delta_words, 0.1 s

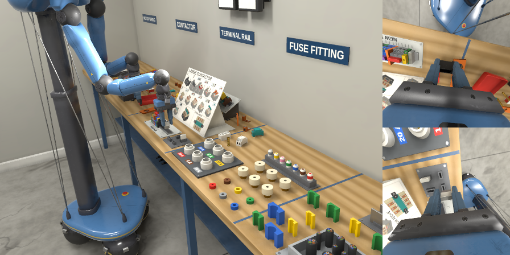R -171 646 1651, 0 100 1, -90 1 -43, 29. L -370 630 2070, 0 100 0, -45 0 89, 32. Base. Camera 1623, -3 38 92, 100 8 0

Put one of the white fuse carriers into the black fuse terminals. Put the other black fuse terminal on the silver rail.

R right 0 tipaway 0 close 29 L right 16 up 1 near 23 ccw 10 close 32 B500500500
